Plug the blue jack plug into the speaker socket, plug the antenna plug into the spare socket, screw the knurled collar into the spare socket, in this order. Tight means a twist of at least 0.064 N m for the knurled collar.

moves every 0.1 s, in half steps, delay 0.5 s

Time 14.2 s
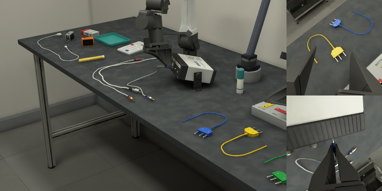C524 R521663689511594468525466409007 L589656590416554494517536592075

hold
R606494556522492455500
R653490584536490435500
R682480605545488420500
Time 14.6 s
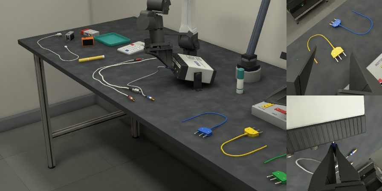C524 R522664689511594469526467409007 L589656590416554494517536592075

R701470620553486408500
R705462626554486402500
R709456630558488398500
R711456630
hold
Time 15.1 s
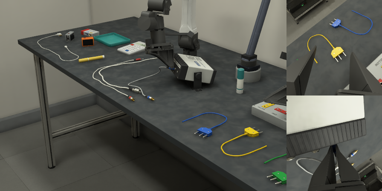C524 R524665690513595470525468409007 L589656590416554494517536592075

hold
R701458622556488402500
R654474590539490426500
R596488550520492457500
R532494511503496486500
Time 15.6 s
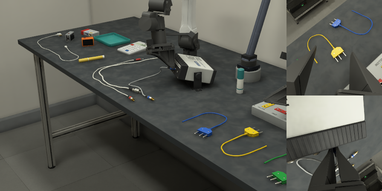C524 R525665691514595471525468409007 L589656590416554494517536592075

R479494479490502510500
R467494475489502514500
R469494477
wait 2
R485496487496500506517
R490496492498500502500
R476486497500502502500
R458474502
R424462499504512498500
R394460494508526496500
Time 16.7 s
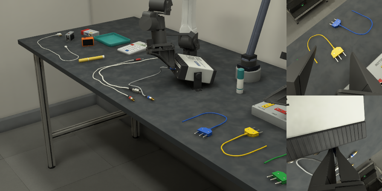C524 R524665689511594468525466409007 L589656590416554494517536592075

R381478485514548491500
R387500480520568487500
R401526480523582485500
R411542481525588485500
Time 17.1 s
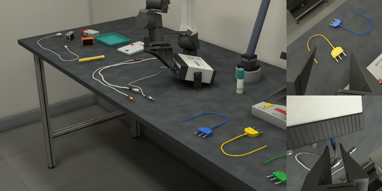C524 R519662689510594468524467409024 L589656590416554494517536592075

R417558479524588487500
R423568475522582489500
R441568478516556493500
R461560483510532498500
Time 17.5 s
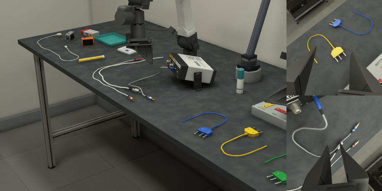C524 R500659686507596474494474404024 L589656590416554494517536592075

R480540491
hold
hold
hold
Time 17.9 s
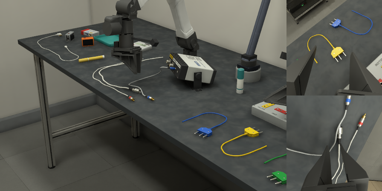C524 R487668682504599484447489416024 L589656590416554494517536592075

R492516500504506496496
R486526499506512496500
R482534495508512496500
R486532493506510498500
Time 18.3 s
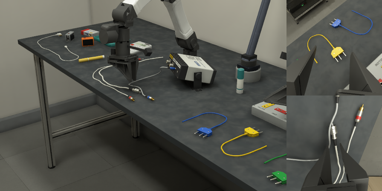C524 R484674680503599486440491420024 L589656590416554494517536592075

R490530496504506498500
R496526504502504498500
R500520502
hold
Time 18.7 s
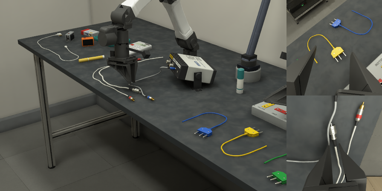C524 R483676680504599488437493422020 L589656590416554494517536592075

R500510504502502498500
hold
hold
hold
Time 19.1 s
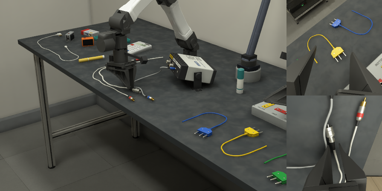C524 R482681680505599490435495424020 L589656590416554494517536592075

R502514502500500498500
R502520502500498498500
R502522502
R500516502
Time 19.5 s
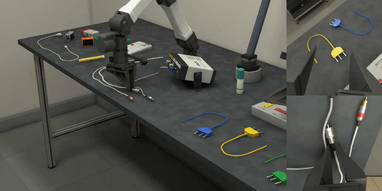C524 R482681680505599490435496424020 L589656590416554494517536592075

hold
R500510502
hold
hold
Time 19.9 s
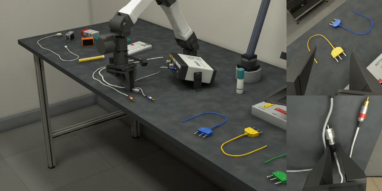C524 R482683680505599490436496424020 L589656590416554494517536592075

R500510502500498500479
hold
R498512504
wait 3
R494504502
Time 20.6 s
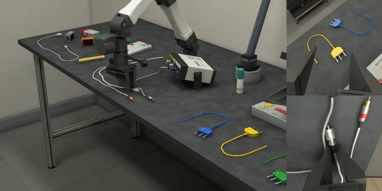C524 R482683680505599490436496423014 L589656590416554494517536592075

R484494503
R480472507500498500500
R480442511498492502500
R495420516494476508500
R517406521487452519500
R537406527479430525500
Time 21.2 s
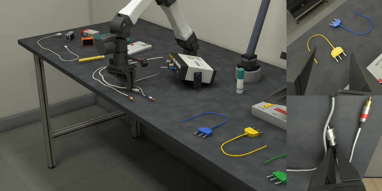C524 R482683680506599490436495423008 L589656590416554494517536592075

R547414534475420529500
R566432540475414529500
R582450541477414527500
R592468543479422525500
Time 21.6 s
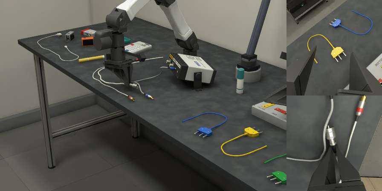C524 R480677682505599490440495420008 L589656590416554494517536592075

R592488543483436521500
R579502537487456515500
R563512526492476508500
R541512514
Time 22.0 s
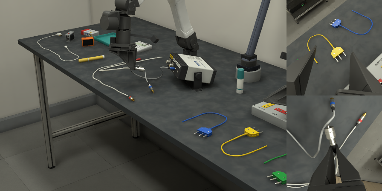C524 R486663687497597477481477405008 L589656590416554494517536592075

R522508507
hold
hold
hold
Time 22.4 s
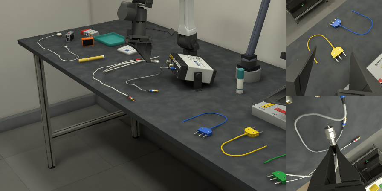C524 R501660694496594466522468408008 L589656590416554494517536592075

R508504496500502500500
R512510494500504498500
R514508493498504498500
R512500494496504500500
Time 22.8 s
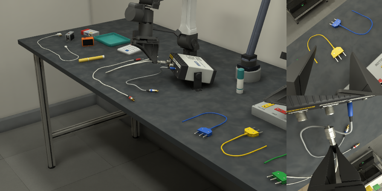C524 R506662696496594465526467409008 L589656590416554494517536592075

R510496494
R510498496
hold
hold
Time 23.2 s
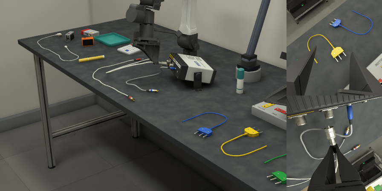C524 R508663696497594466524467409008 L589656590416554494517536592075

hold
R502498498498502504500
R504498498
R504498498498502504500
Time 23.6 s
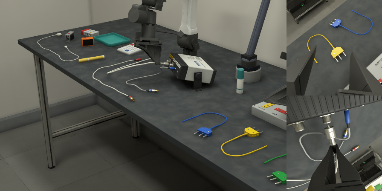C524 R509663695497593464523466409008 L589656590416554494517536592075

R504498498
R508500502500500500500
R518502505502498494500
R539506519505496486500
R559510530509494478500
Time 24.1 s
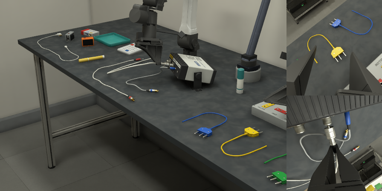C524 R510663695496593464523466409008 L589656590416554494517536592075

R563510532511494476500
hold
hold
R610512556522490455500
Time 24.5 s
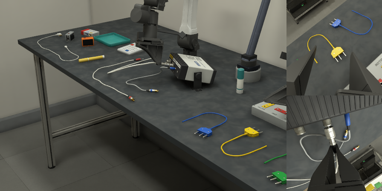C524 R510663695495593464523466409008 L589656590416554494517536592075

R659512582534488435500
R694504601543486416500
R723496618550484402500
R731490625554484396500
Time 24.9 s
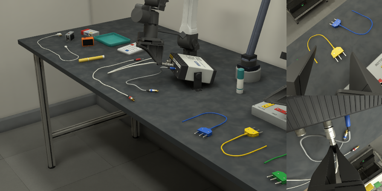C524 R511663696495593464523466409008 L589656590416554494517536592075

R735484629556484392500
R737484629
hold
hold
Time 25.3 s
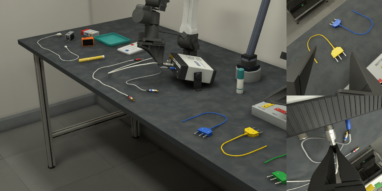C524 R513664697497594466523467408008 L589656590416554494517536592075

R725486622554486394500
R665496588539488422500
R596502548520492455500
R530498511505498486500
R475490485492504512500
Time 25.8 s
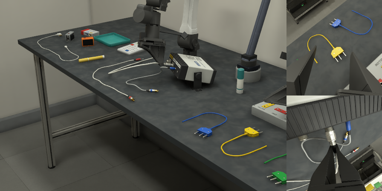C524 R514664697497594466523467408008 L589656590416554494517536592075

R465488479491504516500
R467488483
hold
R473488481491502514500
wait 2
R484494493496502508522
R498498500500500500500
R510500504502496494500
R522500505504490488500
R528502507505488484500
R528502509507488482500
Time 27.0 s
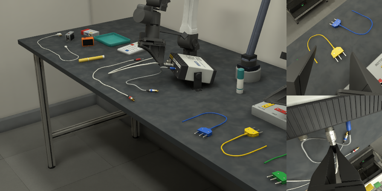C524 R512664696494593463523466409008 L589656590416554494517536592075

R522500505
hold
R504498498500496498500
hold
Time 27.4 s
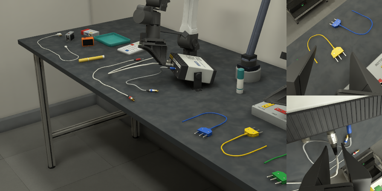C524 R515664697500594465524466409030 L589656590416554494517536592075

hold
R506502498500498498494
R510506500502498496500
R509514514508498496500
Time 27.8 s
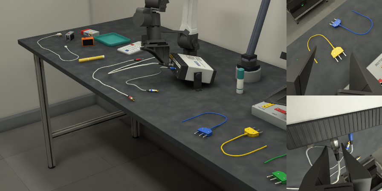C524 R518664698507594468525467409030 L589656590416554494517536592075

R507524526514498497500
R507536522
R510552512
R512570508
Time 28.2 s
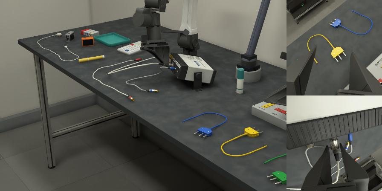C524 R518664698508594468526467409024 L589656590416554494517536592075

R516576499510498496500
R515550479500498496500
R512512459490498496500
R507474470488500498500
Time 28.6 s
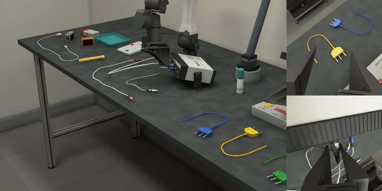C524 R518667698508595469527468409024 L589656590416554494517536592075

R504450494492500498500
R498426502
R494416508
R489444526502500502500
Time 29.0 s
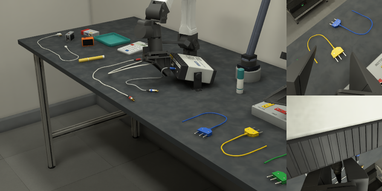C524 R519675694509594467527466410024 L589656590416554494517536592075

R486480541512500506500
R489522530
R496546510
R502566502
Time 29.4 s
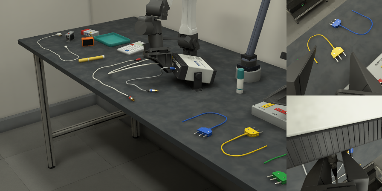C524 R520669695511594468526466410024 L589656590416554494517536592075

R508574494506500500500
R507550476500500498500
R506514460490500498500
R503474468488500500500
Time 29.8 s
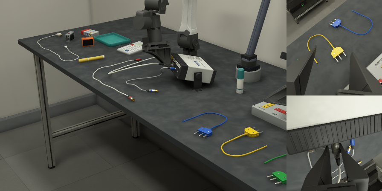C524 R519666698510595470527469409025 L589656590416554494517536592075

R502450490492500500500
R498428500492500500500
R494418504
R489444522500500504500
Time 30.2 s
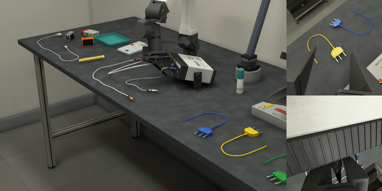C524 R519674694510594467527466410024 L589656590416554494517536592075

R487484539512500506500
R491524528512500504500
R500548508
R506570498
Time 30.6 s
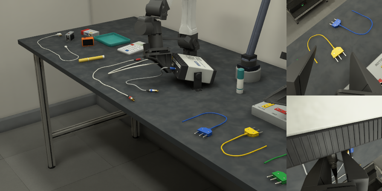C524 R520669695511594468526466410025 L589656590416554494517536592075

R508578490506500500500
R507552470498500498500
R504514454488500498500
R499476466486500501500
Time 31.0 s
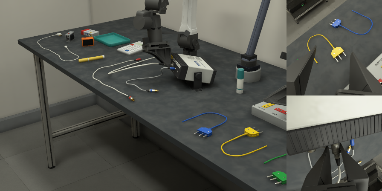C524 R519667698510595470527469409024 L589656590416554494517536592075

R496450490490500500500
R494428500
R492416506
R489442526500500504500
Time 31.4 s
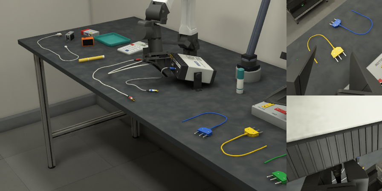C524 R520675693510594468527466410024 L589656590416554494517536592075

R486480545512500506500
R491524534
R494548512508500504500
R500570504
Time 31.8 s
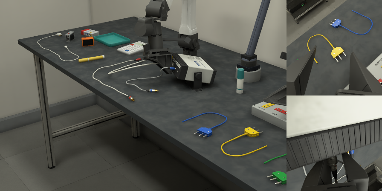C524 R520670695511594468526466410024 L589656590416554494517536592075

R506576496508500500500
R505548476500500498500
R504512460490500500500
R501474470488500500500
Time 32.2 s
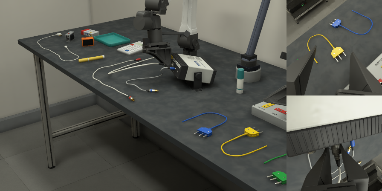C524 R519667698510595470527468409025 L589656590416554494517536592075

R498450494
R496428504492498500500
R494418508492498502500
R491442526502500504500
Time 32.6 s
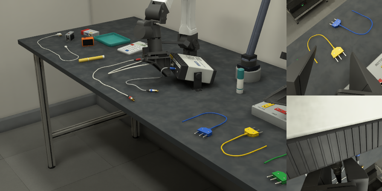C524 R519675693510594467527465410024 L589656590416554494517536592075

R490480542512502506500
R495522532514502503500
R502550508
R506572498508500500500
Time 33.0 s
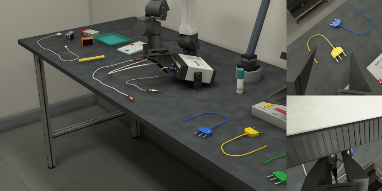C524 R520670695511594467526465410024 L589656590416554494517536592075

R508578492506500500500
R507548472498500500500
R504508456488500500500
R501470468486500501500
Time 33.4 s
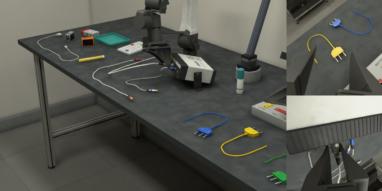C524 R519666698509595470527468409024 L589656590416554494517536592075

R498446492
R494424500490498500500
R492416504490498502500
R489442524500500504500
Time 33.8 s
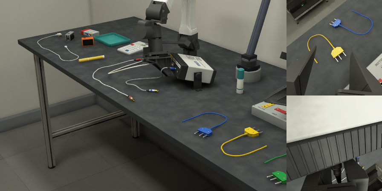C524 R520675693510594468527466410024 L589656590416554494517536592075

R488482541510500506500
R491524530512500504500
R496552508508500504500
R502572498
